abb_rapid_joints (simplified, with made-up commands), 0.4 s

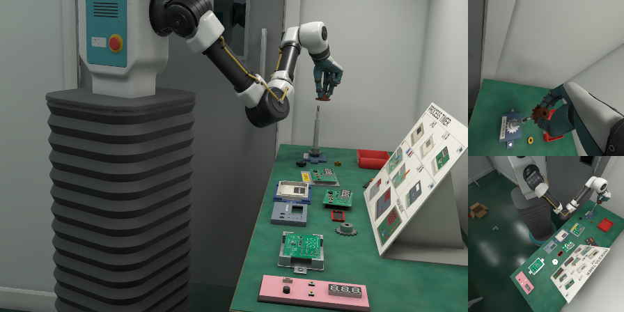R joints 26 30 109 23 -95 17, 519 -380 223, 3 -1 -100, 98 -17 3, 18, tips 15 29 124, 24 62 126, 7 63 126, -10 42 56, -22 42 51. Torso joints 420. Base. Camera -1214 -1017 464, 85 47 -25, 49 -87 4
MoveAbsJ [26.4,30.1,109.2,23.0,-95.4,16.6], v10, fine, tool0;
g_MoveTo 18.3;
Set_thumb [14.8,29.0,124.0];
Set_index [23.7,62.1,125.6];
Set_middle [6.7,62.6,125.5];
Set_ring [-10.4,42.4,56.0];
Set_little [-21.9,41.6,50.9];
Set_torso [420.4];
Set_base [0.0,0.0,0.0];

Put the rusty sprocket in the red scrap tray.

MoveAbsJ [16.4,39.4,100.0,24.1,-66.9,15.9], v300, fine, tool0;
g_MoveTo 3.3;
Set_thumb [19.6,65.1,108.1];
Set_index [20.3,42.2,117.4];
Set_middle [5.3,44.3,116.6];
Set_ring [-10.6,42.7,55.6];
Set_little [-21.5,41.6,50.9];
Set_base [0.0,0.1,0.0];
